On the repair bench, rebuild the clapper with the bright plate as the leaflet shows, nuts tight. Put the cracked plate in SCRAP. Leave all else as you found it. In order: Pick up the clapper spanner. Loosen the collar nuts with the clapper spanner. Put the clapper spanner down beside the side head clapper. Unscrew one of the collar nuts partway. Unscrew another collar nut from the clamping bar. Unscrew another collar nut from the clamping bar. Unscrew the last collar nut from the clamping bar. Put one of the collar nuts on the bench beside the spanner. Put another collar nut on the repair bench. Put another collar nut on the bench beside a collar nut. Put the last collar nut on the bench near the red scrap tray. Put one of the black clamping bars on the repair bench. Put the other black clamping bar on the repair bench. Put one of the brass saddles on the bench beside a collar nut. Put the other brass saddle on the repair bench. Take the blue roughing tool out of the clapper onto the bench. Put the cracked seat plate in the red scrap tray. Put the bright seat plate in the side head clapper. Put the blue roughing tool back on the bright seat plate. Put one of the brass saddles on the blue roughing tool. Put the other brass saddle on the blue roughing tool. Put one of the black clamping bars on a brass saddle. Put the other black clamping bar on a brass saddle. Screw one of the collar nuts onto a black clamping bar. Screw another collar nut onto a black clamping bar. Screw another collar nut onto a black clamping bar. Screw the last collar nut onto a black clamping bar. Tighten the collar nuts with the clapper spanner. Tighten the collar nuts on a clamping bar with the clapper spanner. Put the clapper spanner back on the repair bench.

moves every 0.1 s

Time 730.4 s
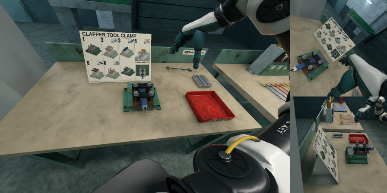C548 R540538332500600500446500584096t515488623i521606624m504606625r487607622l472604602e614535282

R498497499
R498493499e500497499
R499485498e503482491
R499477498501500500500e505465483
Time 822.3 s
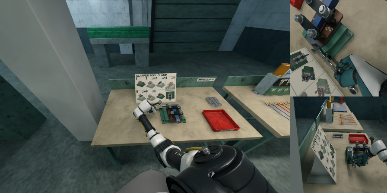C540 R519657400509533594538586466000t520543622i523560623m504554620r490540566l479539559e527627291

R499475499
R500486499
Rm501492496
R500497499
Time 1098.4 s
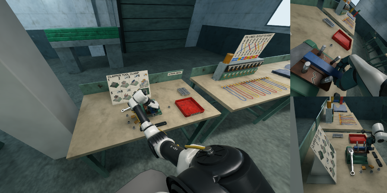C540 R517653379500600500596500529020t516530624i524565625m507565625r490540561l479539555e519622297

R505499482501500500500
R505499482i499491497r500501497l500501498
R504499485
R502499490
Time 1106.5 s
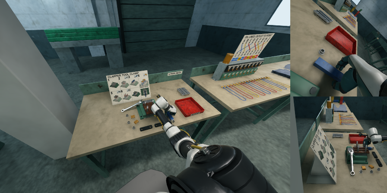C540 R556673388500600501595500531040t515519624i524574625m506575625r490540562l479539557e546622299

R500481499r500500502
R500479499r500500502
R500483499r500500502l500500501
Rr500500502
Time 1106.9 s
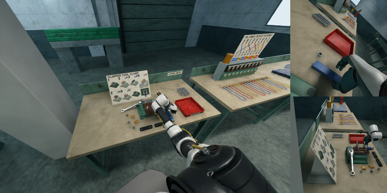C540 R556666388500600501595500531040t515519624i524574625m506575625r490540565l479539559e548622300

R499496499
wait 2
Rt500492500i497493500m498508500r500496503l501499495
Rt500477500i499492501m498517501r499500508
Ri499483495m499519501r499502510
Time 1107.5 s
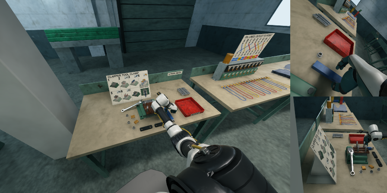C540 R556666388500600501595500531051t515510625i522569626m505583626r490537569l479538556e548622300

Rt500485500i500483495m500519500r499503510
Ri499483493m500519498r499504510
Ri498484492m500519497r499505510
Ri498485491m500519495r499506510
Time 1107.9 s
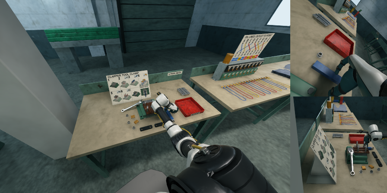C540 R556666388500600501595500531067t515495625i521547618m504608625r489543583l480538555e548622300

Ri498487491m500519494r500507510
Ri499491492m500514495r500508509
Ri499495493m500510496r500509509
Ri500497495m500507498r500510508
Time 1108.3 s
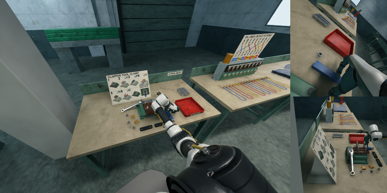C540 R556666388500600501595500531071t515495625i519533606m504628619r488552596l480538555e548622300

Ri500498495m500506498r500511508
Ri500498495m500506498r500512507
R499494499i500498495r499513506
R498486499i500499495r499514505
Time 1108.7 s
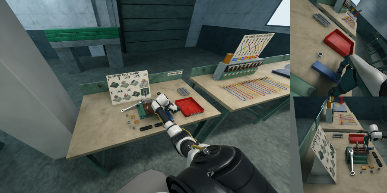C540 R556666388500600501595500531073t515495625i519530600m504636616r488567606l480538555e548621300

R496473499i500499495r499514504
R493459500500499500500i500500495r499515503
R492449500i500500495r499515502
R491444500500499500500i500500495r499515501
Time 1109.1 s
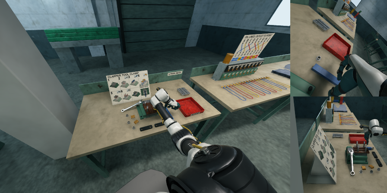C540 R554652388500600501595500532073t515495625i519530593m504637616r487586610l480538555e549620302

R487447501500498500500i500500495r500511501
R481457502i500500495r500508501
R471471504499497501500i500500495r500506502
R460485506499496501500i500501495r500506502
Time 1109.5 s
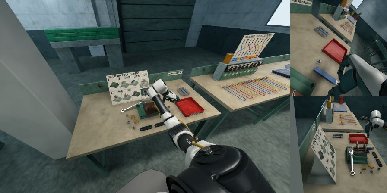C540 R547636389499600501594500534073t515495625i519530586m504637616r486599612l480538555e543616307

R453494507499495501500i500501495r500506501
R450498508499495500500i500501495r500506501
R450499508500495501500i500501495r499506501
R450499508500495501500i500502495r499506501
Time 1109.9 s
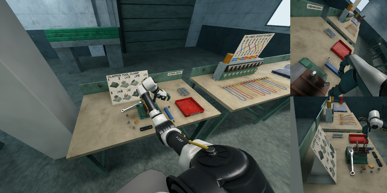C540 R528634392498600499592502540074t515495625i519531579m504637616r486608614l480538555e527613309

R451503507500495501500i500502496r499506500
R456509506500495501500i500502496r500506500
R465514505500496501500i500502496r500506499
R477515503500497501500i501502496r500506499
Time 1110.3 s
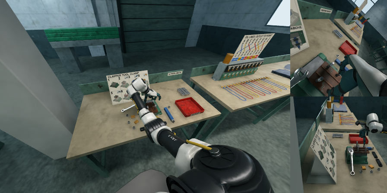C540 R511638395497600499589503546075t515495625i519534574m504637616r485616614l480538555e514609310

R488511501i501502496r500506499
R495506499i501503496r500505499
Ri500503496r500505499
Ri500503497r499505499
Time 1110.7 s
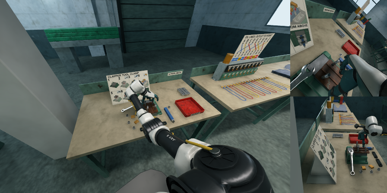C540 R508642396497600499588504547077t515495625i520537568m504637616r485623613l480538555e512609309

Ri500503497r499505498
Ri501503497r499505498
Ri501503497r500505497
R500499499r500505498
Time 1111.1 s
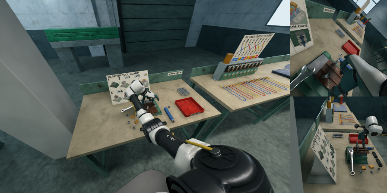C540 R508642396497600499588504547079t515495625i521542564m504637616r484631609l480538555e512609309

R500503499r500504498
R500509498
R500519498
R499527498
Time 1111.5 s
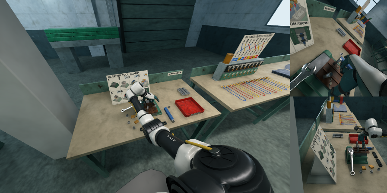C540 R508647396497600498588504547079t515495625i521542563m504637616r484634608l480538555e512609309

R500531498
R500529498
R500523499
R500518499
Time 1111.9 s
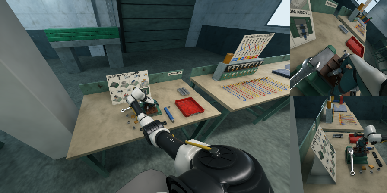C540 R508659396497600498588504547079t515495625i521542563m504637616r484634608l480538555e512611308

R500511499
R500506498
R500502498
hold
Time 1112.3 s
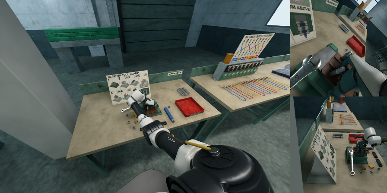C540 R508662396497600499588504547079t515495625i521542563m504637616r484634608l480538555e512611307

hold
hold
Rt500514500m500487507r502485509
Rt500522500m499482509r502483510
Rt500521499m499481508r502483509
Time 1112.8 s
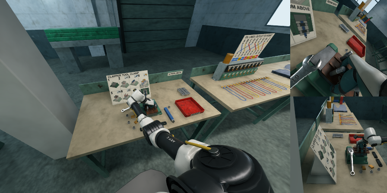C540 R508662396497600499588504547060t515508625i521542563m504624623r486620617l480538555e512611307

Rt500518498m500481506r501482507
Rt500524496m500481505r501482506
Rt498525497m500481505r501482506
R499498499500500500500t496526496m500481504r501481505
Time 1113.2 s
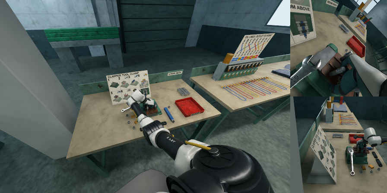C540 R508662396497600499588503548058t516507624i521542563m503617624r486615619l480538555e512611307

Rt494526496m501481504r502481505
Rt493527496r502482505
R498497498t492529496
hold
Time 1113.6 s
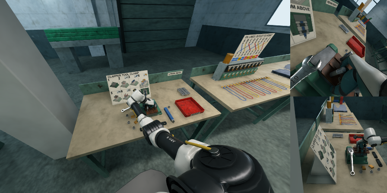C540 R508662396498600499588502547058t514506624i521542563m503616624r485613619l480538555e512611307

hold
R498495497
R498493497
R498490498
R498485498
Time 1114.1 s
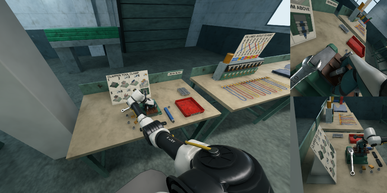C540 R508661395497600498588503547058t513506624i521542563m503616624r485614619l480538555e512611306

R498478498
R498472498
R498470497
R498470497
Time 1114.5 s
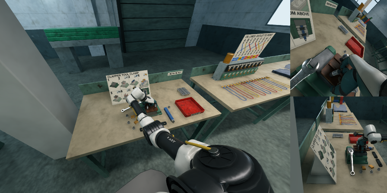C540 R508655395496600498588504547058t513506624i521542563m503616624r485614619l480538555e512611306

R499470497
R498469498
R498468498
R498467497
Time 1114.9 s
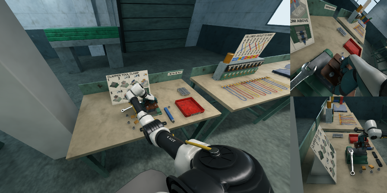C540 R508647395497600498588504547058t513506624i521542563m503616624r485614619l480538555e512610307

R498471498
R498477498
R499484499
R501488499
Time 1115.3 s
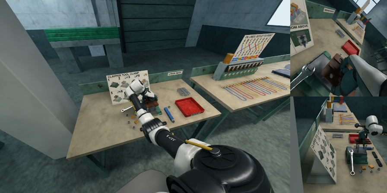C540 R507640395497600498588504547059t511504624i521542563m503615625r485613619l480538555e512609309

hold
R501493499500500499500
R500494499
hold
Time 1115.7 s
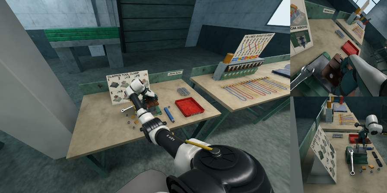C540 R508639395497600498588503547059t511504624i521542563m503615625r485613619l480538555e512608309

hold
hold
R502492493
R504489488
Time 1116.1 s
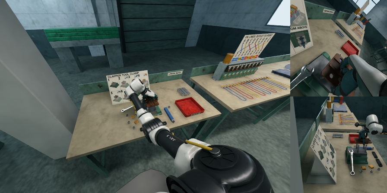C540 R508638394497600499588503547059t511504624i521542563m503615625r485613619l480538555e512609309

R509485479
R512482473
R514480468502499499500
R513480468504497500500
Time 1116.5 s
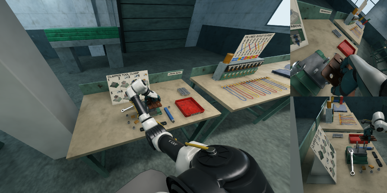C540 R513633385497600501588502548059t511504624i521542563m503615625r485613619l480538555e516615304

R511483474505496500500
R507487482505496500500
R503491491
R500494496
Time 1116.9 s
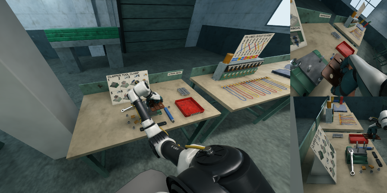C540 R515630379496600506585500552059t510504624i521542563m503615625r485613619l480538555e520621298

hold
hold
hold
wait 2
R500496497
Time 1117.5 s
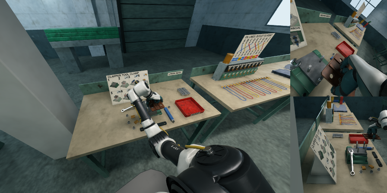C540 R515630379496600506586500552059t510504624i521542563m503615625r485613619l480538555e520621298

hold
hold
hold
hold
B500497501
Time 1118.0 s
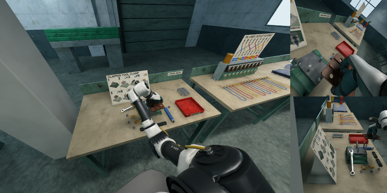C540 R515630379496600506586500552059t510504624i521542563m503615625r485613619l480538555e520622297

B500491503
B501483506
B501476509
B502470511
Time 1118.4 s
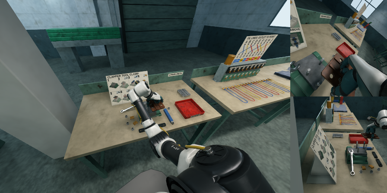C540 R516630380496600506586500552059t510504624i521542563m503615625r485613619l480538555e521622298

B502464513
B503459515
B503454517
B503450518
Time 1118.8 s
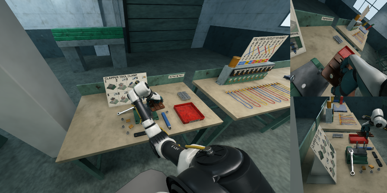C540 R516630379496600506586500552059t510504624i521542563m503615625r485613619l480538555e520622296

B503447519
B503444521
B503442521
B503442521
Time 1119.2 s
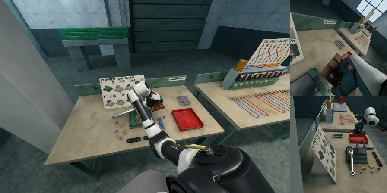C540 R516630379496600506586500552059t510504624i521542563m503615625r485613619l480538555e519621296

B504442521
B504443521
B504444521
B503448520
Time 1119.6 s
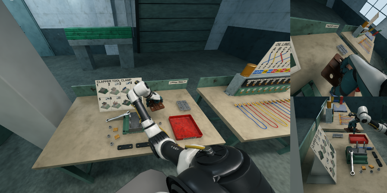C540 R515630379496600506586500552059t510504624i521542563m503615625r485613619l480538555e518621296

B503451518
B502455516
B502460514
B502466513
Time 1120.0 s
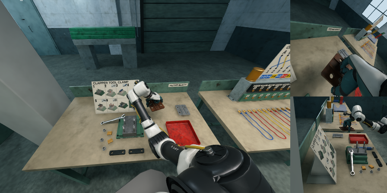C540 R515630379496600506586500552059t510504624i521542563m503615625r485613619l480538555e518621296

B502472511
B501478508
B501485505
B500492503
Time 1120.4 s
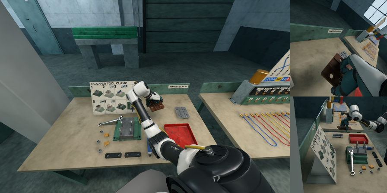C540 R515630378496600506586500552059t510504624i521542563m503615625r485613619l480538555e519621296

hold
hold
hold
hold
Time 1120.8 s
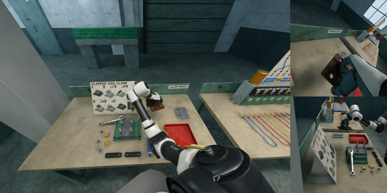C540 R515630379496600506585500552059t510504624i521542563m503615625r485613619l480538555e520622298

hold
R505499495
R510502488
R519508479501499500500
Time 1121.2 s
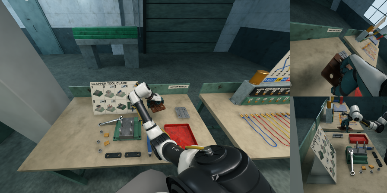C540 R518632376496600506585500552059t510504624i521542563m503615625r485613619l480538555e522623296

R525511474502499500500
R530515470502499500500
R531515470
R531516470
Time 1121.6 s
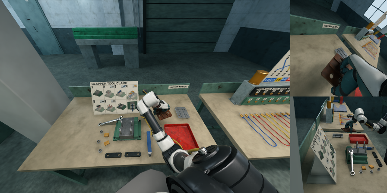C540 R529640366495600508585500553059t510504624i521542563m503615625r485613619l480538555e537630286

R530515471
R529515471499501499500
R530515471498502499500
R529515472497503499500
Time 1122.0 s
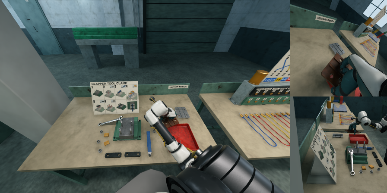C540 R541647355495600507586500552059t510504624i521542563m503615625r485613619l480538555e554632275

R530515471497503498500
R530515471497503498500
R530515471497503498500
R530516471497502498500
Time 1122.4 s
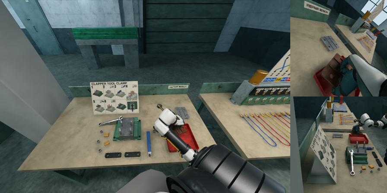C540 R553655344497600504588501548059t510504624i521542563m503615625r485613619l480538555e573628267

R528515473
R521510479499501499500
R514506485
R506501492
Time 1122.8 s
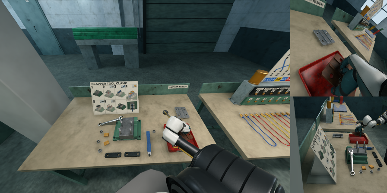C540 R561661337497600503588501547059t510504624i521542563m503615625r485613619l480538555e589618261

hold
hold
hold
R499496500
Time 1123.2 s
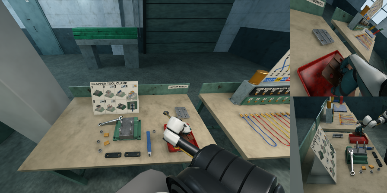C540 R562661337497600503588501547059t510504624i521542563m503615625r485613619l480538555e591617260

hold
hold
R498502500
R497508500
